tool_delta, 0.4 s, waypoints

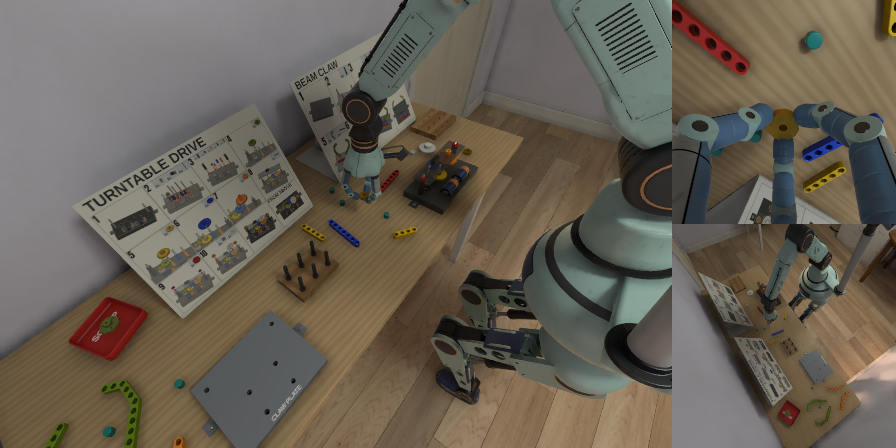R 35 569 580, 0 100 0, -43 0 -90, 20, tips 0 -19 147, 15 9 146, -16 9 146. Base. Camera 1355, -5 76 65, 100 6 0

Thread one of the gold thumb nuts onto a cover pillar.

R555456441500500460485t500510496i486491492m514492493 B500500500
